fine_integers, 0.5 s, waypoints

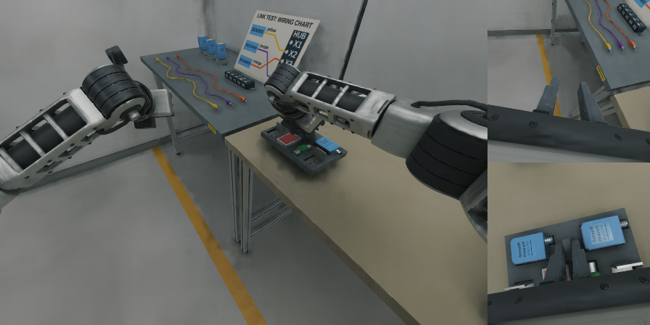R 629 -82 64, 41 -43 -81, -73 -69 0, 11. L 535 305 148, 77 28 -58, 34 -94 0, 30. Base. Head 10 42. Camera 123 15 393, 73 13 -67, 17 -98 0
62917,-8154,6409,25468,-10972,8319,1139,53506,30549,14791,-26132,-4638,-13571,2982,0,0,0,1742,7332

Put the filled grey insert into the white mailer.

55961,-9793,12324,27369,-7533,8965,0,53486,30529,14815,-26129,-4636,-13575,2982,-4,-4,3,1740,7331
